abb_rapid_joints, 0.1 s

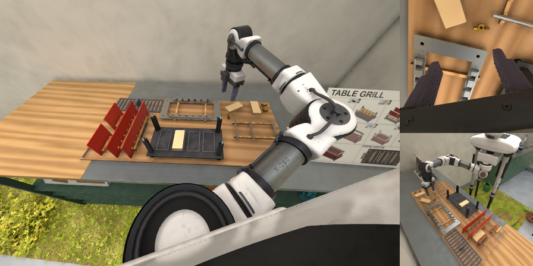R joints 76 101 -82 86 -79 99 -87, 711 -296 148, -1 0 -100, -99 -15 1, 67. Torso joints 613. Base. Head -16 53. Camera 242 -21 536, 58 -17 -80, -28 -96 0
MoveAbsJ [76.2,101.3,-81.7,86.2,-79.0,99.2,-87.1], vmax, fine, tool0;
g_MoveTo 66.5;
Set_torso [613.0];
Set_base [0.0,0.0,0.0];
Set_head [-16.1,52.8];

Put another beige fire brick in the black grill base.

MoveAbsJ [74.7,98.5,-84.4,80.4,-82.6,96.7,-95.6], vmax, fine, tool0;
Set_base [-0.1,0.0,0.0];
Set_head [-15.9,52.7];
